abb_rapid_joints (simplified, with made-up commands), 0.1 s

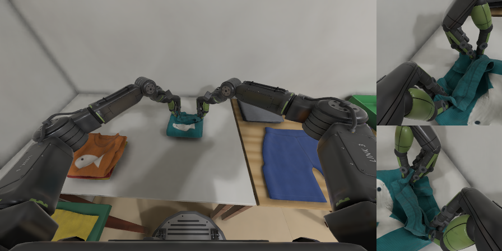R joints 85 29 -95 75 93 -44 12, 593 -59 827, -15 16 -98, 81 58 -2, 1, tips 16 30 124, 22 46 124, 5 48 126, -13 47 122, -27 49 109. L joints 72 28 -72 73 79 -57 9, 597 60 830, -15 -17 -97, -81 59 2, 0, tips 15 -38 125, 21 -52 126, 4 -53 126, -12 -43 119, -28 -48 109. Torso joints 332. Base. Camera 102 0 1298, 66 0 -75, 0 -100 0
T_ROB_R: MoveAbsJ [84.5,29.3,-94.6,74.6,92.9,-44.4,11.7], v10, fine, tool0;
T_ROB_R: g_MoveTo 1.5;
T_ROB_R: Set_thumb [15.6,30.2,124.4];
T_ROB_R: Set_index [21.6,45.8,124.1];
T_ROB_R: Set_middle [4.7,47.6,126.1];
T_ROB_R: Set_ring [-12.6,46.7,121.7];
T_ROB_R: Set_little [-27.1,48.7,109.3];
T_ROB_L: MoveAbsJ [71.9,27.7,-72.1,73.3,79.4,-56.8,9.0], v10, fine, tool0;
T_ROB_L: g_MoveTo 0.0;
T_ROB_L: Set_thumb [14.9,-38.1,124.8];
T_ROB_L: Set_index [20.6,-52.2,125.9];
T_ROB_L: Set_middle [4.3,-52.5,125.8];
T_ROB_L: Set_ring [-11.7,-43.4,119.4];
T_ROB_L: Set_little [-28.0,-48.5,109.2];
Set_torso [332.3];
Set_base [0.0,0.0,0.0];

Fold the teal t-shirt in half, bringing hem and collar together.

T_ROB_R: MoveAbsJ [84.4,29.4,-94.4,74.5,92.9,-44.2,12.1], v10, fine, tool0;
T_ROB_R: g_MoveTo 0.0;
T_ROB_R: Set_thumb [16.3,47.3,119.6];
T_ROB_R: Set_index [19.9,37.4,120.7];
T_ROB_R: Set_middle [4.9,41.8,123.2];
T_ROB_R: Set_ring [-12.6,46.8,121.7];
T_ROB_R: Set_little [-27.0,48.7,109.3];
T_ROB_L: MoveAbsJ [71.7,27.7,-71.9,73.2,79.5,-56.4,9.3], v10, fine, tool0;
T_ROB_L: Set_thumb [20.1,-75.6,105.2];
T_ROB_L: Set_index [19.2,-31.0,115.6];
T_ROB_L: Set_middle [4.5,-41.3,120.5];
T_ROB_L: Set_ring [-11.6,-42.8,119.8];
T_ROB_L: Set_little [-27.9,-48.5,109.2];
